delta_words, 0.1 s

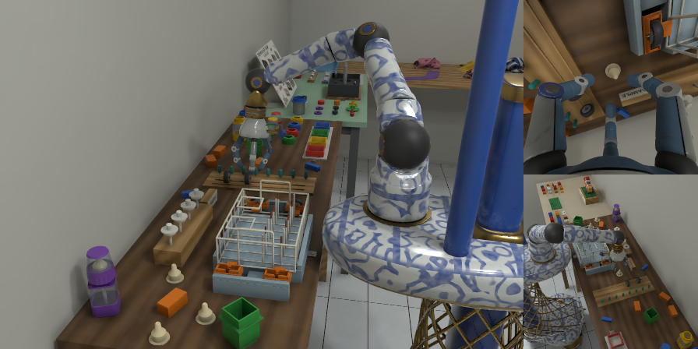R -35 571 1337, -9 99 -12, -84 -14 -52, 55, tips 0 -36 147, 31 18 147, -31 18 147. Base. Camera 686, 0 41 91, 100 1 0

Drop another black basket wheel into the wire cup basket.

R left 10 down 8 away 52 tipaway 2 cw 22 tipright 1 open 1t500500500i500500500m500500500 B500500500
